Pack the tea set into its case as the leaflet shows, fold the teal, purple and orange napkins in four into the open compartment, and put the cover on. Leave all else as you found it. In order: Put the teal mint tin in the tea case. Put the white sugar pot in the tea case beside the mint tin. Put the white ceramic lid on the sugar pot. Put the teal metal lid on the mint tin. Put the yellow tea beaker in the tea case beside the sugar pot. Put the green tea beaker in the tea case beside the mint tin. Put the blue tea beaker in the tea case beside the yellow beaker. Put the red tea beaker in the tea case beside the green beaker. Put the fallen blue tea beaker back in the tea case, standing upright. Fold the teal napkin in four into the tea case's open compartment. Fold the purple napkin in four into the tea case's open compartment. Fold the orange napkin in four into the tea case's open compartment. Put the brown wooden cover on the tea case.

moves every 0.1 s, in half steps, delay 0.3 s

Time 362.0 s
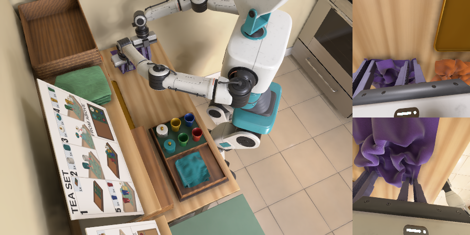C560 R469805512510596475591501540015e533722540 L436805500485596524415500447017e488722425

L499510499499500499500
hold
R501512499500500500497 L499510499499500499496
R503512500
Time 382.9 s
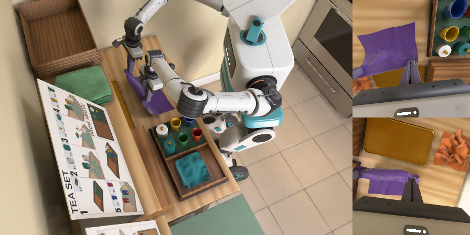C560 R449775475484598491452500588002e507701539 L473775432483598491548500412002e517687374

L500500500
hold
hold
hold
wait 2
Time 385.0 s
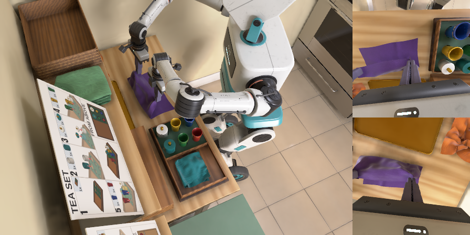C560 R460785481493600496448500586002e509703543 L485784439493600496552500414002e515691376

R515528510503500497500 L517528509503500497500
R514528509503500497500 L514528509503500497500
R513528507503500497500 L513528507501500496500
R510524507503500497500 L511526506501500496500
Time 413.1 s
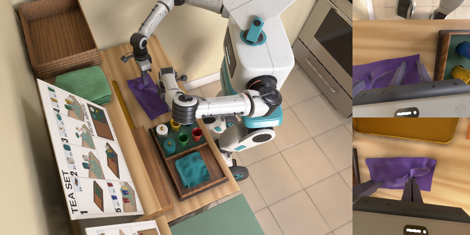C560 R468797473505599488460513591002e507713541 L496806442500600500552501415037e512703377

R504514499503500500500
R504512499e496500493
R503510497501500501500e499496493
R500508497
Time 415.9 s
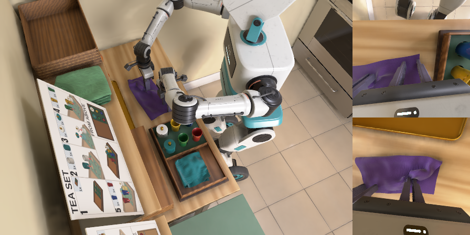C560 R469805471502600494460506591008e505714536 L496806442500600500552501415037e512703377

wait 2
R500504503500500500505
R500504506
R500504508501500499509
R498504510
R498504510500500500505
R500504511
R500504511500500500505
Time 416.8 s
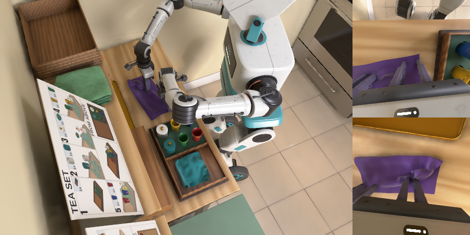C560 R469805472502600494460506591017e505715536 L496806442500600501552501415037e512703377

R500504511
R500502511501500499505
R500504511
R498504510499500499505
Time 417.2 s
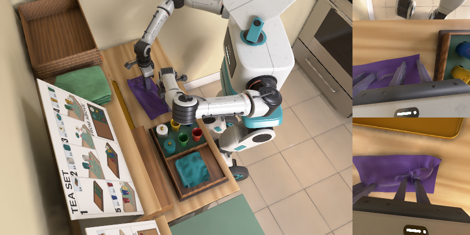C560 R469805474502600494460506591026e506715538 L496806442500600501552501415037e512703377

R500502508
R500504508500502500505
R500504508
R500504511501500499505
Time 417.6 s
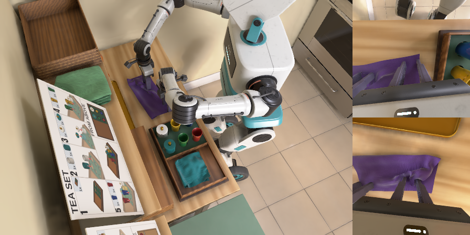C560 R469805476503600494460506591035e506715539 L496806442500600501552501415037e512703377

R500504511
R500504511500500500505
R500504511
R500504511500500500505
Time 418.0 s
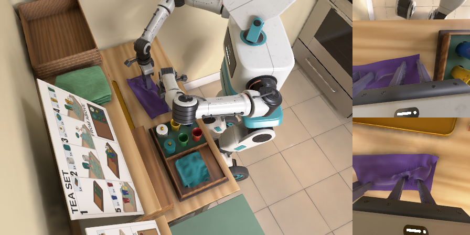C560 R469805477503600494460506592045e507715541 L496806442500600501552501415037e512703377

R500504508
R500504508499500499504
R500504511
R500506511500500500505
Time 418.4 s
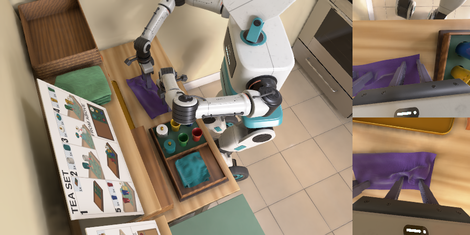C560 R469805479502600495460506591054e507714542 L496806442500600501552501415037e512703377

R500506511
R500506511501500499506
R500504511
R500506511499500499505
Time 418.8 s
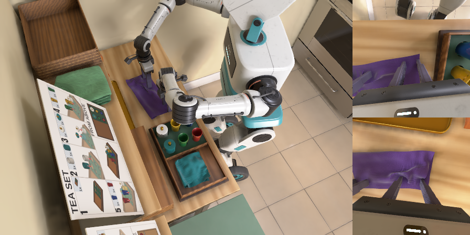C560 R469805481502600494460507591062e508714544 L496806442500600501552501415037e512703377

R500506511
R500506508
hold
hold
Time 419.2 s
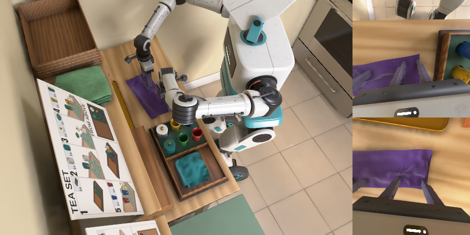C560 R468805483502600495460506591072e508714545 L496806442500600501552501415037e512703377

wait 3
R501506504
R501506507
R500506508
R500506508
R500504508
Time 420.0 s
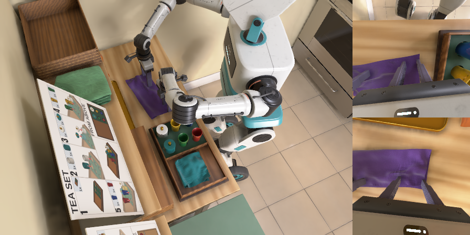C560 R468805484502600494460506591072e509714545 L496806442500600501552501415037e512703377

R500506508
R501506507
hold
hold
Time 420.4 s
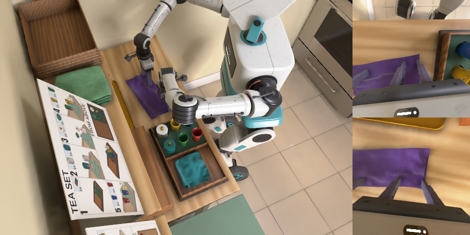C560 R468805485502600494460506591072e509714546 L496806442500600501552501415037e512703377

hold
R500502503 L501502499
R500500503500502500497 L501498499
R501492501 L501492499
R501484499500500500488 L497484500500500500503
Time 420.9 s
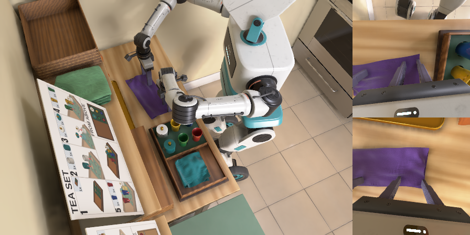C560 R468805486502600494460506591072e509714547 L496806442500600501552501415037e512703377

R503478497499498501500 L489478500
R506476494499498504492 L480476500500498500506
R510478493498496510500 L472476500
R514480489497494514493 L463478500
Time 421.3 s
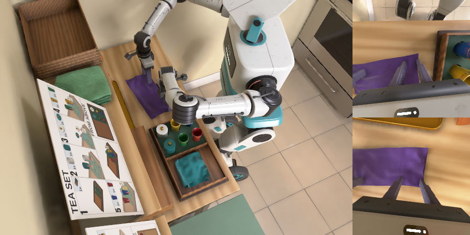C560 R469803486502600494460506591060e510714547 L496803441500600500552500415038e512702376

R517482486496494516500 L452480500
R520484486496494516500 L446482499499500499500
R520486486496494516500 L446486502
R520488483497494514500 L449488505499500501503
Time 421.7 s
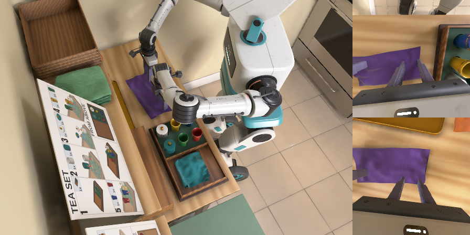C560 R471798484494600493457504590045e512711551 L489798441500600500553500415044e513701376

R521492479498494513500 L452492511
R523496475497496511500 L453494518
R521500473497496508500e496494493 L457500525
R521502471497496506500 L462504529
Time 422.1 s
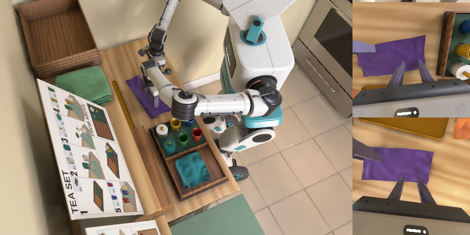C560 R476795480483598489452501588045e514709555 L477795442501600499553499415045e512702380

R520504469496496504500 L463506531
R521504471496496504500 L464506529
R517504475496496504500 L469504525
R514502480497496503500 L476502521
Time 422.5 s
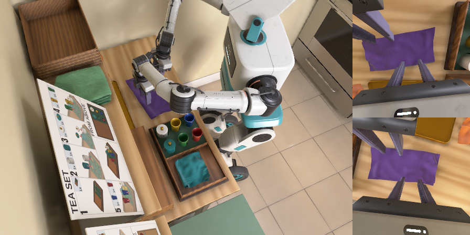C560 R480795474477596487450500586045e513708553 L468795447501600499553499415047e510705388

R511502486499498501500 L481502515
R506500492500500503500 L489502508
R501500496 L494502503
L499500501
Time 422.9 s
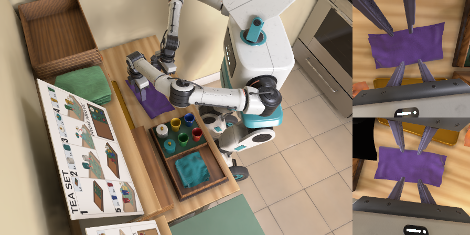C560 R484795469475596484447500585045e512709552 L462796453501600499553499415047e510709398

hold
hold
R500504500 L500504500
R499508499 L501510501
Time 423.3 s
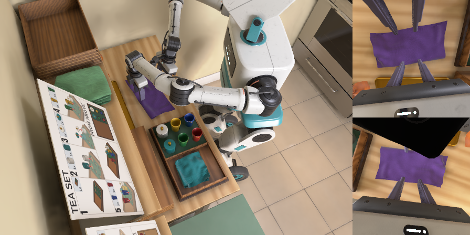C560 R484796469474595484447500585045e511710551 L461796453500600499553499415047e510710400

R499514499 L503518506500498500500
R500520497499498501500 L503524506
R500520497 L503524506
R499518499 L503524503
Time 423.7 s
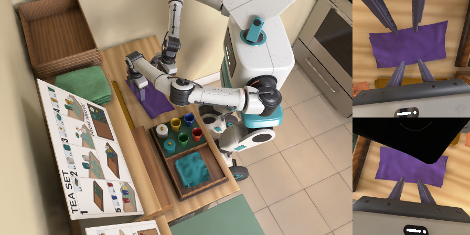C560 R484796468474595484447500585045e511710550 L461797453500600499553499415047e510711400

R499514499 L501520501501500501500
R500510500 L500518500
R500506500 L500512500
R500504500 L500508500500500500497
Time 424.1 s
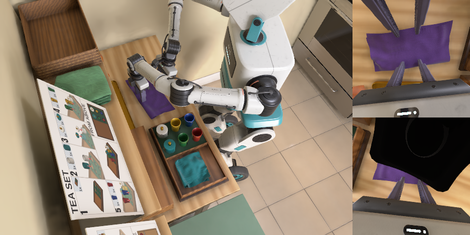C560 R484801468474595483447500585045e511712550 L462803455500600499554499416047e510714401

L500504500500500500496
L500502500500500500509
R500500500
hold
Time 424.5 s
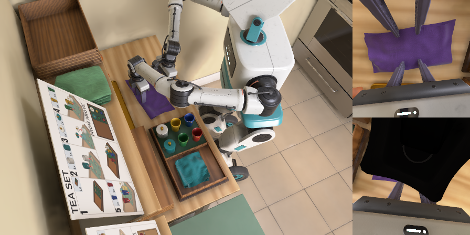C560 R484802468474595483447500585045e511714550 L462805455500600500554500416047e510715401

hold
hold
hold
hold
hold
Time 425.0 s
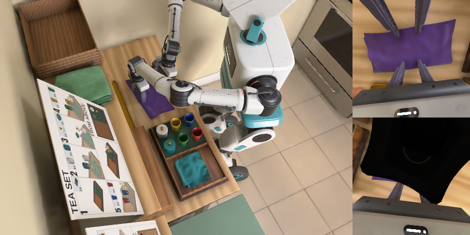C560 R484802468474595483447500585045e511714550 L462805455500600500554500416043e510715401

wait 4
L500502500
hold
L500504500
L500504500
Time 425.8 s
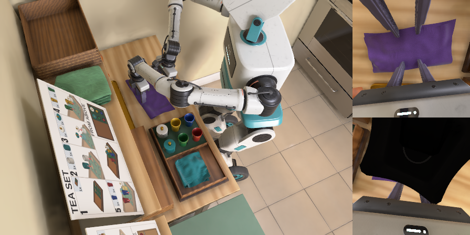C560 R484802468474595483447500585045e511714550 L462805455500600500554500416046e510715401

L500504500
L500504500
hold
hold
hold
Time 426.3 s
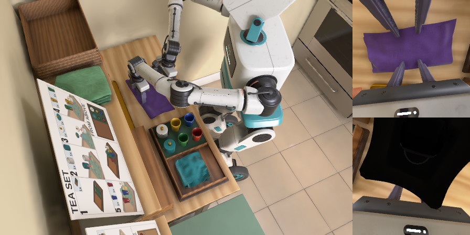C560 R484802468474595483447500585045e511714550 L462806455500600500554500416046e510716402

L499504499
L494504497
L493504496
L492504494
L492502494
L492502494
L493504496
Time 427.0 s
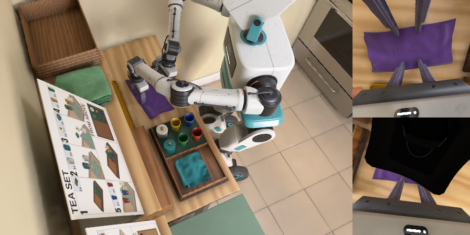C560 R484802468474595483447500585045e511714550 L461806454500600500554500416046e510716402

L493504496
L493502496
hold
hold
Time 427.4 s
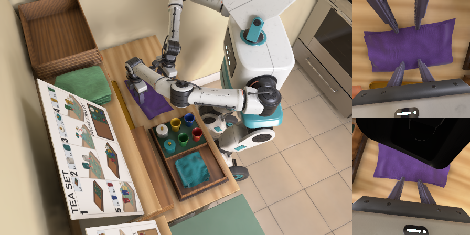C560 R484802468474595483447500585045e511714550 L460806453500600500554500416046e510717402

hold
R499500499499500499503
R494500497499500499506 L499498499500500500503
R492500494 L497494497
R490500493501500499509 L496490499500500500509
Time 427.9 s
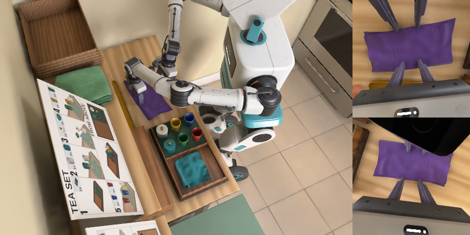C560 R484802468474595483447500585045e511714550 L459806453500600500554500416046e510717402

R492502494 L494492497
R493506496 L492496494
R496510499e496500496 L492502494
R499510499e496498496 L494506497501502499500
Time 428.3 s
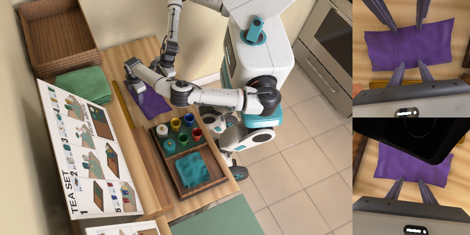C560 R483802467474595483447501585054e510714549 L458805452500600500554500416046e510716402

R499506499 L497506500
R500504500 L499506499500500500500
R500504500
L500502500
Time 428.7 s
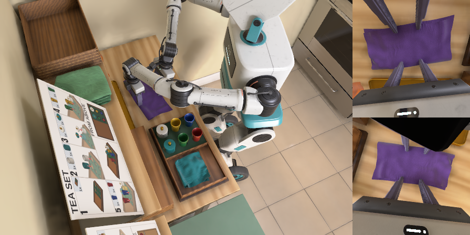C560 R481804466475595483447501585054e510714547 L457805451500600500553500415055e510717403

hold
hold
hold
R500502500 L500502500
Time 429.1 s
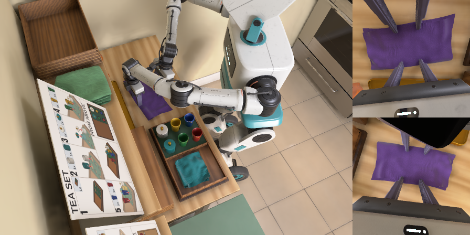C560 R481804466475595483447501585054e509714547 L457806451500600500553500415055e510718403

R500506500 L500504500
R500508500
R500508500 L500504500
R500508500500500500500
L500506500
hold
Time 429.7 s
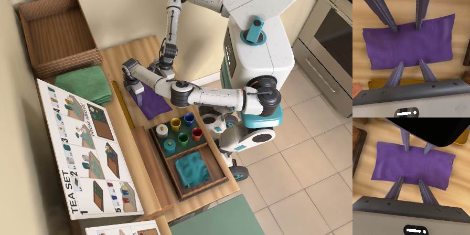C560 R481805466474595483447500585054e509714547 L457806451500600500553500415055e510718403

hold
hold
L500504500
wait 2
R501506501499500499494 L500504500500500500495
hold
R500508500 L500506500500500500495
hold
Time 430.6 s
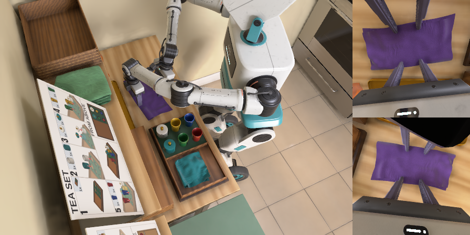C560 R481805466474595484447500585054e509714547 L457806451500600500553500415055e510718403

L500504500
hold
R501506501499500499496 L500506500500500500495
hold
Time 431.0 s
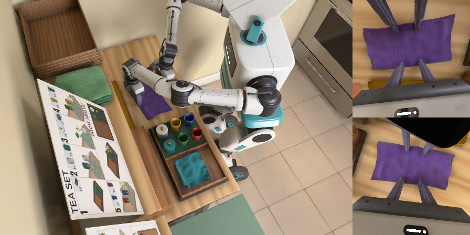C560 R481805466474595484447500585049e509715547 L457806451500600500553500415050e510718403

L500504500
R500508500
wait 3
L500506500
hold
